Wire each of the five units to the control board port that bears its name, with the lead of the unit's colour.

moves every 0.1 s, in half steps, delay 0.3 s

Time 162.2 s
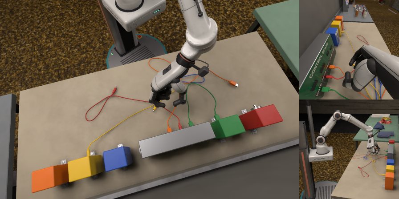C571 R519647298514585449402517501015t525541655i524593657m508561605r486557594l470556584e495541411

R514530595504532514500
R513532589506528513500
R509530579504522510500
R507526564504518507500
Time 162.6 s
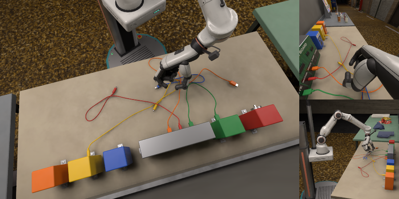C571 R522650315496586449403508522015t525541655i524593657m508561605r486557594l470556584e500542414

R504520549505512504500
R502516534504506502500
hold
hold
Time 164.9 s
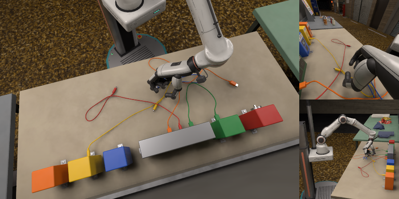C571 R510660308478587456410499543015t525541655i524593657m508561605r486557594l470556584e505555400

hold
R496502490
R491508477
R486514466
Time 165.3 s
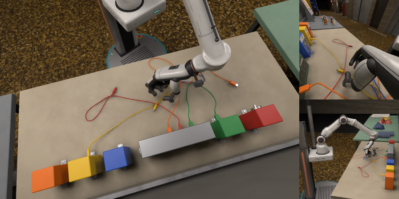C571 R508661306478587455410500544015t525541655i524593657m508561605r486557594l470556584e504556399

R485518460500502500500
R484520458
R485526460
R490528473
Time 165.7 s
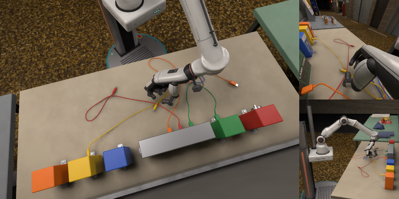C571 R507663301478587455410500544015t525541655i524593657m508561605r486557594l470556584e504559396

R493530485
R495524496
R498516501
R501506506
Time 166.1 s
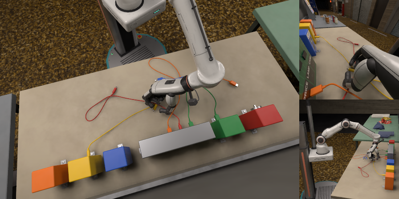C571 R504669293477587456411500545015t525541655i524593657m508561605r486557594l470556584e504569389

R505500511
R507500515
R507500515i500499500
R504500514
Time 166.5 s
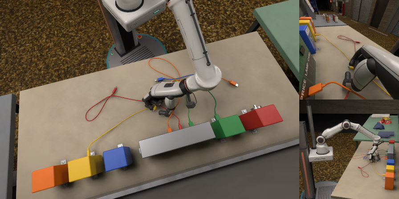C571 R504672293478586455411500545014t525541655i524593657m508561605r486557594l470556584e505569389

R503500512
R503502508i500499500
R501502506
Rt499500500
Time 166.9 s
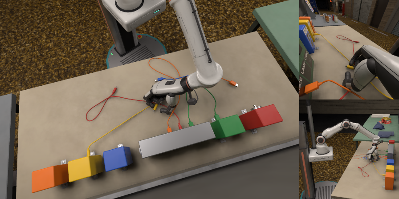C571 R505673295478586455410500545014t525541655i525592657m508561605r486557594l470556584e505568391

hold
hold
Rt499504500i500495500
hold
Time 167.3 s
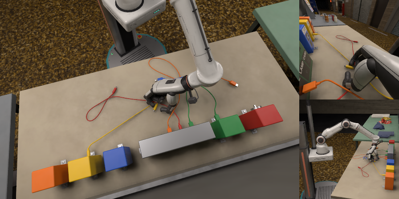C571 R505673296478586455410500545014t525542655i525592656m508561605r486557594l470556584e505568391

Rt499504500
Rt499503500i500495500
hold
Rt499503500i500495500
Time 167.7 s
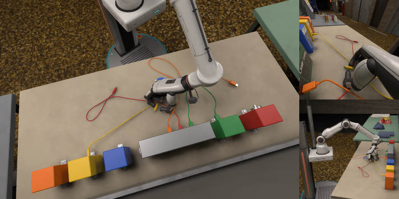C571 R505673296478587455411500545009t525545655i525588657m508561605r486557594l470556584e505567391

Rt500503500i501495500
Rt500503500i501495500
Rt500503500i501495500
Rt499503500i500495500
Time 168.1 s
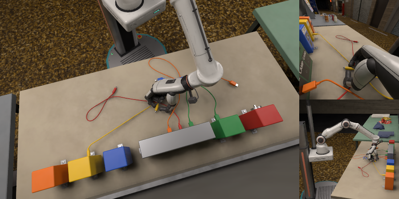C571 R505673296478587455411500545004t525548655i525584657m509561605r486557594l470556584e505567391

Rt499503500i500495500
Rt500503498i501495497
Rt501514493i503485492m500500497r500501497l500500498
Rt503524487i505477485m500500495r500500496l501500496
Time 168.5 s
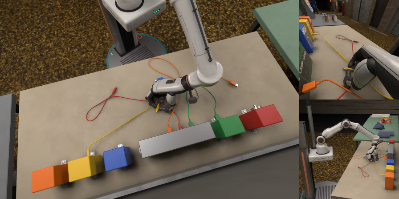C571 R506673296478587455411500545000t525550655i526580657m509561605r486557594l470556584e505567391

R495492496t503527486i505476484r500500496
R492478486m500500495r500500496l501501496
R487470480498492497500t503525487i505478486m500500496r500500496l501501496
R486476478497480492500t502521489i504481489m500500496r500501496
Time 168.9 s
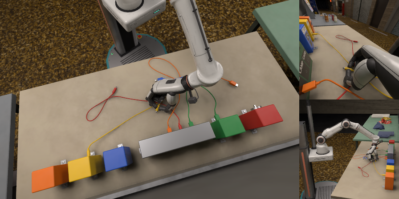C571 R505672296478587455411500545000t525551654i526577656m509562601r486557590l470556581e505567391

R485486479496470490500t501517491i503484491m500500496r500501496l500501497
R487490482495468489500t502520489i504481489m500500496r500501496l500501497
R492488486497470488500t502523487i503479486m500500496r499501496l500501497
R493488488497470488500t503525485i501477484m500501496r499501496l500501497
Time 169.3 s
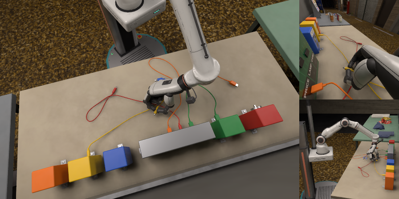C571 R503668291488587451405505532000t525552655i528578656m509562596r486557585l470557577e501560393

R493488488499470487500t504526485i504476484r499501497
R492488486499470487500m500502498r500502498l500501498
R492486486500470488500m500502498r500502499l500501499
R493486488502470487500
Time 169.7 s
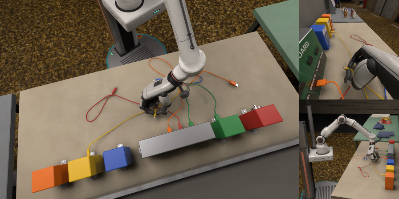C571 R503666287508586449401515509000t525552654i527577657m509563590r486558581l469559573e494551398

R494486487500472488500r499502499
R494486487501474490500
R494486487502480492500
R495488489501486494500
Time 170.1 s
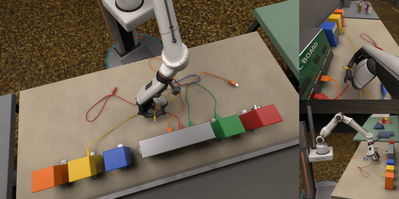C571 R502664284525584453403522489000t525552654i527578657m509564589r486560580l469560572e488546401

R497492492501490497500t504524486i505477484
Rt503520489i504480487m500500499r500501498l500500499
Rt503516492i503484490m500501497l500501498
Rt502512494i503488493m500501498r500502498l500501499
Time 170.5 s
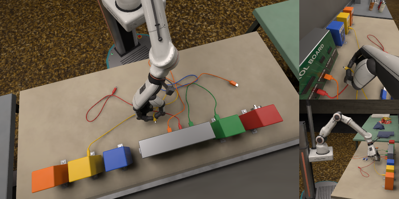C571 R502661281536583458407527475000t525552654i526578657m509564589r485561579l469560572e483543403

Rm501500500r500501500l501500500
Ri500488493m500499502r500500501l501499501
hold
hold
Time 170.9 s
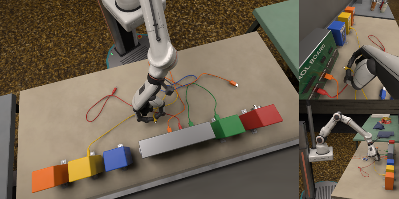C571 R502661281536583458407527475000t525552655i529578657m509565586r486562577l468561570e483543403

hold
R502508487504496500500
R505516471511494503500
R509516457512492504500t502513493i502487492m500500501l501500501
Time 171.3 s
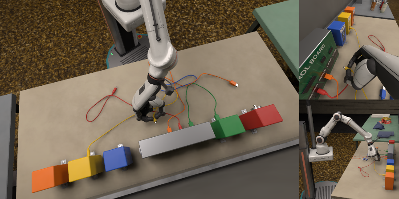C571 R502661281536583458407527475000t525552655i527578657m509564588r486562579l468560571e483543403

R511506453511490503500
R508500460508494502500t503516492i503485490
R508498474t503519491i503482489
R504498488t503521489i503480487
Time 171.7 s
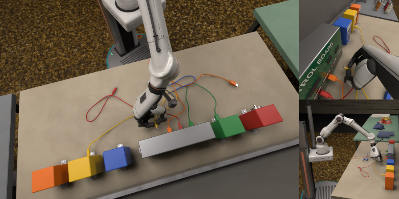C571 R504665273536588468408528472000t525552655i527578657m509564589r486562579l469560572e485551394

hold
R498496501497500499500t503516491i501484490m500500498r500501499l500500499
Rt502512494i502488493
Ri501488493m500500499r500500499
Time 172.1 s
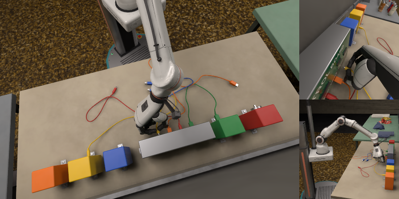C571 R505665269536588469408527472000t525552655i527577657m509564589r486562579l469560572e485555392

Rt502512494m500500501l501500501
hold
hold
R501500497497494499500
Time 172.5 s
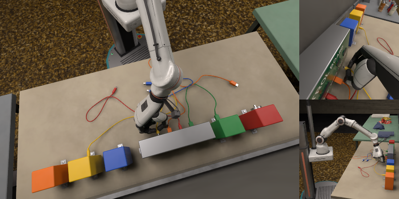C571 R505665269536588469408527472000t525552655i526577657m509564587r486562578l468560571e485554392

R502500492497490499500
R502498492497492499500r499500501
R502498492
R500498493500500500500
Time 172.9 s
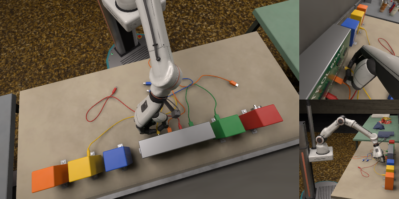C571 R505665268537587469409527468000t526552655i526577657m509564588r486562578l469560572e485554392

R502498492
Rt503515493i503486492
Rt503518491i503484490
Rt504520490i504481488
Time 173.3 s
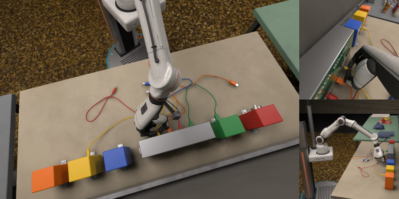C571 R506665267538587469410527466000t525552655i526577657m509564588r485562579l468560572e485556391

Rt503522488i502478485
Rt505524487i501475483
Rt505525485i504475482
hold
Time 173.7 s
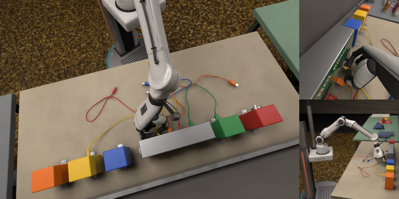C571 R506666266538587469410527467000t525552655i529578657m509564588r485562579l468560572e485556391

Ri505476483
hold
hold
hold
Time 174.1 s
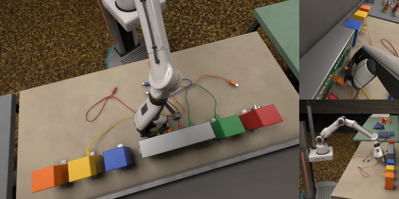C571 R506665266538587469410527466000t525552655i526578657m509564588r485562579l468560572e485556391

R497496507
R495496515
Rt505524486i505477484
R499498506t504520489i504480487m500500499r500500498l500500499
Rt503516492i503484490m500501497r500501497l500501498
Rt502511495i502488493m500501498r500501498
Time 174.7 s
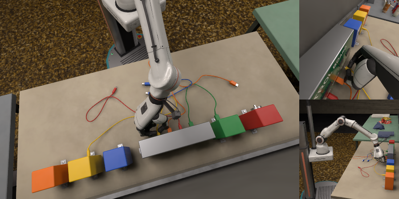C571 R505665268538587469410527466000t525552655i526578657m509564588r485562579l468560572e484554392

Rm501500500l501500500
Rm500499502r500500501l501499501
hold
hold
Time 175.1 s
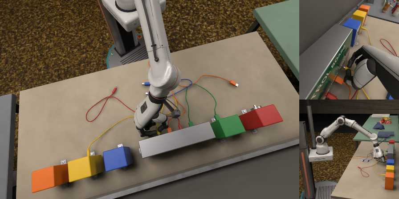C571 R506665268538587469410527466000t526552655i529578657m509565586r485562577l468561570e484554392

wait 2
R500500500500496500500
R499504498498494501500
R499504494
R500500493
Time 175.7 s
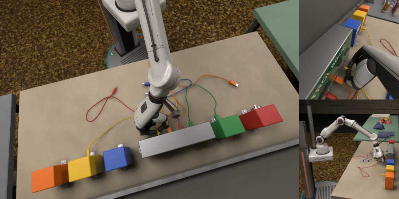C571 R506665268538587469410527466000t525552655i526578657m509564588r486562578l468560571e484554392

R502498492
R502496492t504513493i503487492m500500501r500499501l501500501
Rt504516492i503485491
Rt504519490i504482489
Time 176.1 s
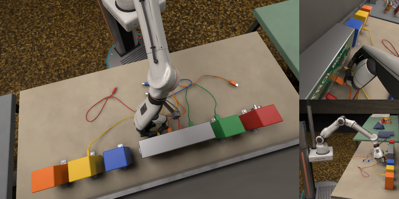C571 R506666267538587470411527464000t525552655i526578657m509564588r486562578l468560571e484555391

Rt504521489i504480487
Rt505524487i505478485
Rt505526485i506476483
R502496496
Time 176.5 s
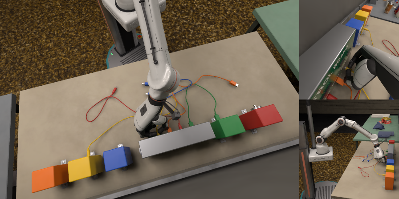C571 R506666266538587470411527464000t526552655i526577657m509564589r486561579l468560572e484556391

hold
hold
hold
hold
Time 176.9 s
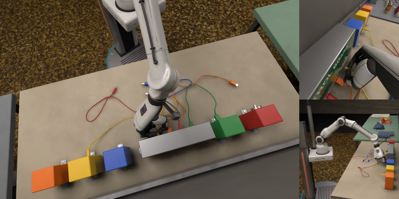C571 R506666266538587470411527464000t526552655i526577656m509564589r486561579l468560572e484556390

hold
R502496503
R501496509
R498498508
Rt503522488i505479486m500500499r500501499
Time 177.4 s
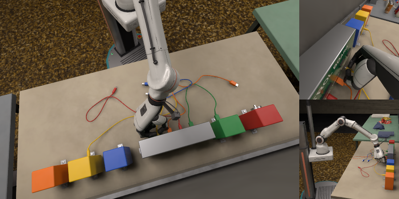C571 R506666266538587470411527464000t526552655i526577656m509564589r486561579l468560572e484556390

Rt502518491i504483489m500501497r499502498l500501498
Rt501513494i503486492r499501497
Rt500511494i502488493m500500499r500500499l500500499
Rm500499501l501499501
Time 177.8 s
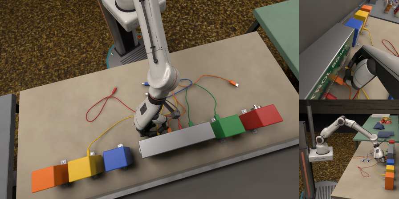C571 R505666267538587470411527464000t527552655i526577656m509564588r486562579l468560572e484555391

hold
hold
Rm500500502r500500501l501500501
hold
